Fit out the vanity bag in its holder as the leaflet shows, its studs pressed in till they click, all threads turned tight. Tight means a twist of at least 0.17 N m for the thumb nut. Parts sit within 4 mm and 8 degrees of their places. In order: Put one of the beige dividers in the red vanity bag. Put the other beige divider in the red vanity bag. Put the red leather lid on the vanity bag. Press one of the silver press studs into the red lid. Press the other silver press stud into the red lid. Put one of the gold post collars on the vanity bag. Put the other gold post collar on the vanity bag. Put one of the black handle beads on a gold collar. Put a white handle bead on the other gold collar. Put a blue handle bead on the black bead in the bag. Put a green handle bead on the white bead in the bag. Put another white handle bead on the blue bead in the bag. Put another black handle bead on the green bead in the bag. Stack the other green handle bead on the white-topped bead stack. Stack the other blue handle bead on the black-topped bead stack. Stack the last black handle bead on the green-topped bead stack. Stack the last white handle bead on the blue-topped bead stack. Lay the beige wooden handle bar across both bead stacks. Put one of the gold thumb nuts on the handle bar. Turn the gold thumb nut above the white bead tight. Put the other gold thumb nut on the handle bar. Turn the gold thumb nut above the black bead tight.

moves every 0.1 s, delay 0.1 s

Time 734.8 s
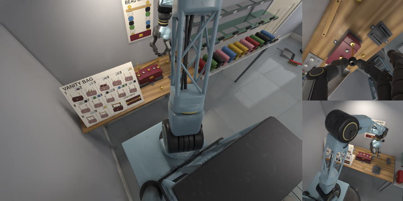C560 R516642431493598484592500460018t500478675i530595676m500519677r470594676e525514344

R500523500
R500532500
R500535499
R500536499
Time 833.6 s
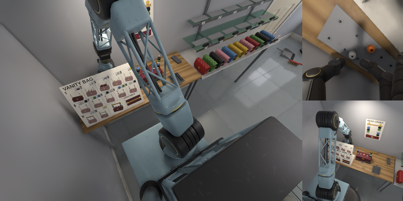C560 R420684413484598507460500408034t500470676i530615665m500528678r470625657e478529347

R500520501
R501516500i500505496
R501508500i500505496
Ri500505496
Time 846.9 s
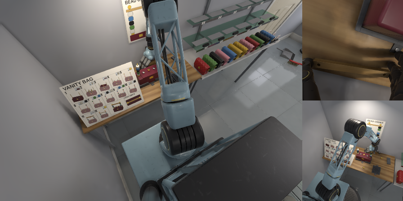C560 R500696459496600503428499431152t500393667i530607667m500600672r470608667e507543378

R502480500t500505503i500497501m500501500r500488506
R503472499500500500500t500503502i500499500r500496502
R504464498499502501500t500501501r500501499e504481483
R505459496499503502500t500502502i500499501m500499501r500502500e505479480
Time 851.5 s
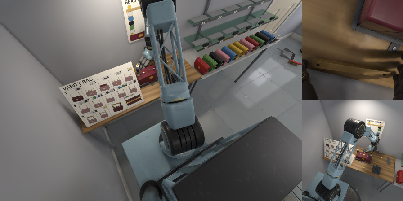C560 R499696458498600502427500432152t500385661i530618660m500618660r470617662e505544377

Rt500506505r500496503
Rt500506505r500493505
Rt500506505r500493505
Rr500494504
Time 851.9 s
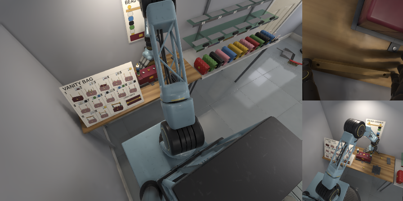C560 R499696458498600502427500432152t500390666i530618660m500618660r470612666e505544377

Rt500505503r500493504
Rt500506504
Rt500507504r500493504
R500499500t500509505
R500492500e499496496
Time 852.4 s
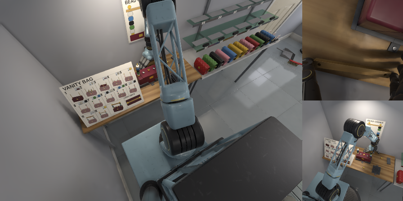C560 R499696458498600502427500432152t500394668i530618660m500618660r470611667e505543377

R500483500500500501500t500509505e500491492
R502474500
R504470500500501501500t500496498i500499500
R505466498499502501500i500499500
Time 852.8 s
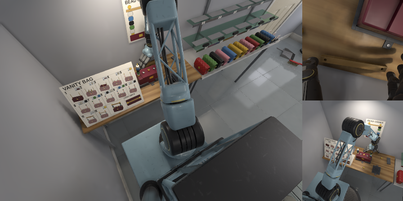C560 R499688458497600502427499432152t500401673i530618660m500618660r470604671e506540374

R503470496499502501500i500501500
R501483497t500497498i500502499
hold
hold
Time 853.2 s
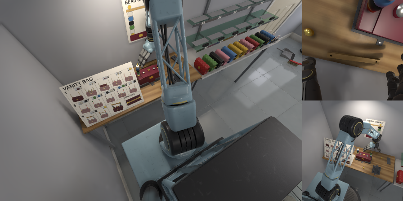C560 R500679457496600502426498433152t500395669i530618661m500618660r470604671e508534369

R497509501500500499500t500497497i500487508m500487508r500501497
R495518502500499498500t500494495i500491506m500490506r500505495
R494526502500499498500t500491492i500497501m500496502r500509492
R495527500501499498500t500489490i500506496m500506496r500512492
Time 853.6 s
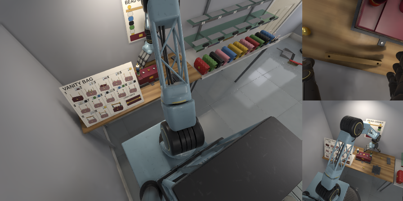C560 R499685458498600501426499433152t500391665i530609666m500609666r470607667e506538372

R497523499t500489490i500509494m500509494r500511493
R498518499t500492493
R500512500
R501510500
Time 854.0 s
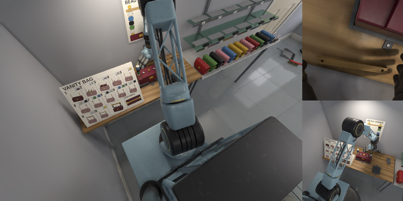C560 R498693458499600502426501432152t500381657i530618661m500617661r470618661e504542375

R501509500
R501507500
R500503500
hold
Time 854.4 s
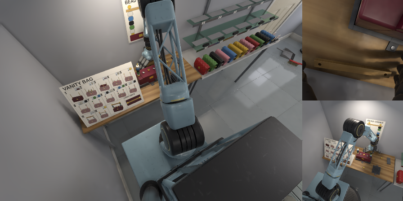C560 R498696458499600502426501432152t500381656i530618660m500617661r470618660e504543376

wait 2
Rt500505505i500498502r500498502
hold
Rt500505505
Rt500505505r500498502
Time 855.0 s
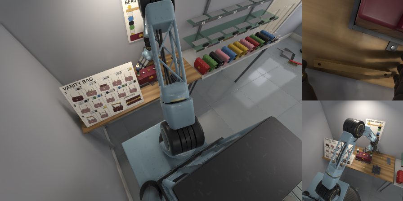C560 R498696458499600502426501432152t500383659i530617662m500617661r470617662e504543376

Rt500505505r500498502
Rt500506505
Rt500506505r500497503
Rt500506505r500497503
